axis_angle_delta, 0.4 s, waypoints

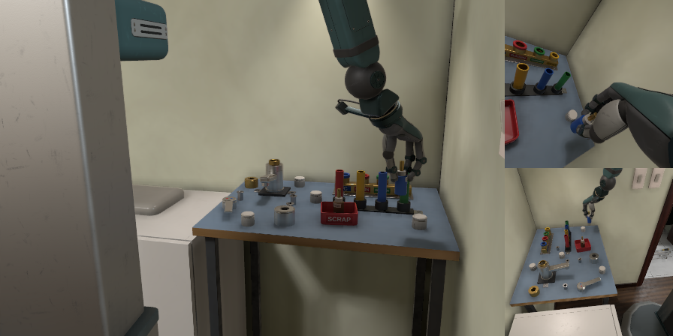R 430 -488 983, 1 -1 -100, 58 -81 1, 17, tips 15 30 124, 22 62 126, 4 61 125. Base. Camera -522 -373 1231, 95 21 -24, 21 -98 -3

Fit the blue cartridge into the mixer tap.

position: 5.5 6.6 4.3; rotation: 0.07 0.01 1.00 7.6; gripper: 0.2; thumb: 0.3 2.1 -0.7; index: -0.1 -1.5 -0.6; middle: 0.0 -0.6 -0.3
base: 0.0 0.0 0.0
